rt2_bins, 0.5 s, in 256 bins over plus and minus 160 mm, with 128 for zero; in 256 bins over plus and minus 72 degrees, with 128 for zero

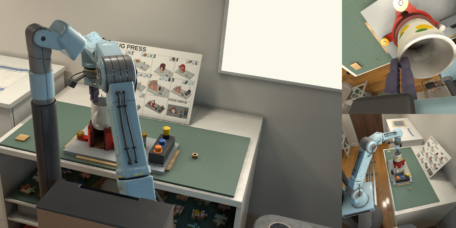R 512 334 1059, -1 -2 -100, -25 -97 2, 4. Base. Camera -818 -286 1762, 86 22 -46, 27 -96 5

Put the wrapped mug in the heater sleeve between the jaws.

0 128 128 88 128 128 128 255 128 128 128
